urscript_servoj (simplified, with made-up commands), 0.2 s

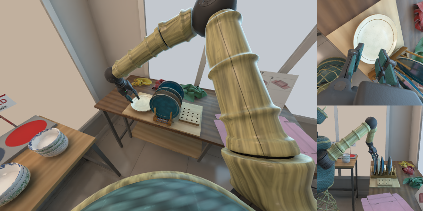R joints 127 6 50 99 -74 -70 65, 745 47 135, 25 -33 -91, 17 -91 37, 41. Torso joints 556. Base. Head -11 43. Camera 131 -16 610, 72 -14 -68, -19 -98 0
servoj([2.2120, 0.0999, 0.8659, 1.7244, -1.2925, -1.2218, 1.1368])
rq_move(161)
set_torso([0.556])
set_base([0.000, 0.000, 0.0000])
set_head([-0.1904, 0.7507])

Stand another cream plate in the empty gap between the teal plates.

servoj([2.1490, 0.1264, 0.9162, 1.6873, -1.2478, -1.2294, 0.8980])
rq_move(154)
set_base([0.000, 0.000, 0.0001])
